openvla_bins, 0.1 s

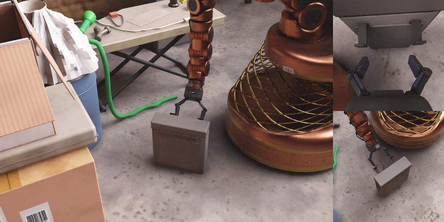R 94 33 1597, -19 98 -9, -95 -17 25, 96. Camera 1165, -2 -79 -61

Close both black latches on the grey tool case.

126 135 126 128 128 128 255
